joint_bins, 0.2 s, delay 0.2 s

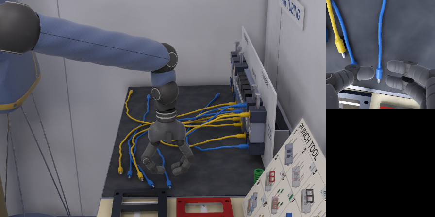R joints 115 57 -131 105 -69 6 125, 714 -483 34, 1 -4 -100, 99 16 1, 20, tips 0 -22 159, 15 20 160, -15 21 160. Torso joints 649. Base. Camera 774 -1792 821, -5 91 -40, 100 4 -3

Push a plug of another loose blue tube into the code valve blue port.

119 130 137 126 126 124 126 35 128 128 128 128 128 128 128 128 128 128 128 128 128
